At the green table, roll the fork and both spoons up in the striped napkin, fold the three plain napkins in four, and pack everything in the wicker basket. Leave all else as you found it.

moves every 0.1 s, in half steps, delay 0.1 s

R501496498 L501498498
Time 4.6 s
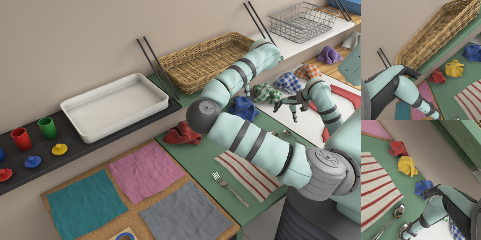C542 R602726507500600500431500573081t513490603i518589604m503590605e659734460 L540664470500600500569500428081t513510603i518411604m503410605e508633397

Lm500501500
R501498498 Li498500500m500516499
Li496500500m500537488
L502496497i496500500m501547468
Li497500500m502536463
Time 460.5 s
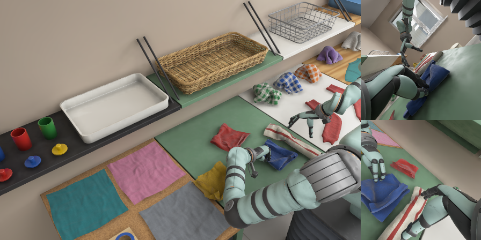C542 R618739496485598485428500570081t513489603i518589604m504589605e704664509 L580758474544585530431553451000t512468605i520460605m504459606e536719381

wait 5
L501498498
hold
hold
R495498496501502498500t500502501i500498501m500498500
R487498494501504498500i500499500m500499500
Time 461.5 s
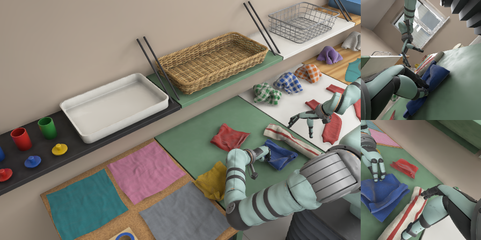C542 R618739496485598485429500570081t513489603i518589604m504589605e704665509 L580758474544584531432554451000t512468605i520460605m504459606e536719381

R475500488500506500500t500508502i500495501m500497500
R464504483500506500500t500503501i500497501m500496500
R459508480503508499500t500508502i500498501m500498501
R454512476503510499500t500499500i500503499m500499500e436536509
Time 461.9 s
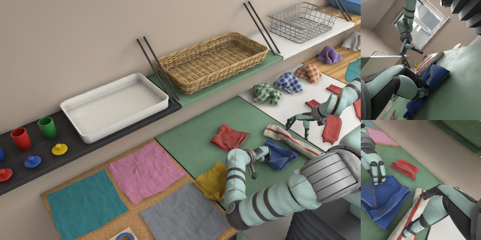C542 R611741493486598486432500573077t513495605i518582606m504586605e695670511 L580758474544584531432554451000t512468605i520460605m504459606e536719381

R454514476503510499500t500504501i500501500m500499500
R454516476503510499500t500510502i500496501m500496500
R456518477501510498500t500519502i500490502m500494500
R458520476501510498500t500517501i500490502m500494500
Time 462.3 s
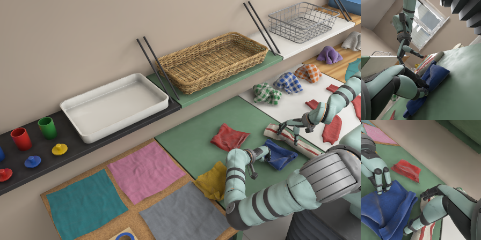C542 R602744489486598489437500578072t513499606i518583606m504584606e685677511 L580758474544584531432554451000t512468605i520460605m504459606e536719381

R459520474504508497500t500489497i500505498m500503499
R459522474504504497500t499483497m500505500e440532487
R461528475504502495500t500483498e443528484
R467532475505502494500e449530482
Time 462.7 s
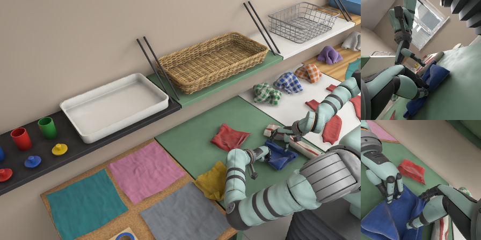C542 R592750483488599491442500581072t512499605i518582606m504584605e668687508 L580758474544584531432554451000t512468605i520460605m504459606e536719381

R481532484
R494532495
R501524498
R503514499
